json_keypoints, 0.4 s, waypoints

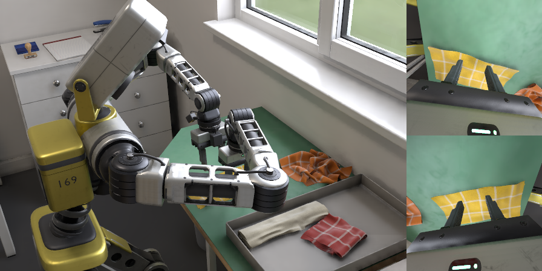R 399 -76 55, 0 10 -99, -100 -6 0, 50. L 375 35 55, 0 -11 -99, 100 5 0, 52. Base. Camera -156 -1078 875, 36 79 -50, 90 -44 -5
{"right": {"points": [399.6, -87.8, 174.1, 434.3, -73.5, 54.8, 364.0, -77.5, 54.6]}, "left": {"points": [375.0, 47.3, 174.2, 411.1, 36.6, 54.8, 339.4, 32.8, 55.0]}, "base": [0.0, 0.0, 0.000]}

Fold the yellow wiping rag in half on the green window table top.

{"right": {"points": [387.9, -81.2, 153.1, 423.0, -67.4, 33.9, 352.6, -69.2, 33.8]}, "left": {"points": [384.7, 32.2, 152.7, 421.5, 21.2, 33.5, 349.8, 19.3, 33.1]}, "base": [-0.1, 0.0, 0.000]}
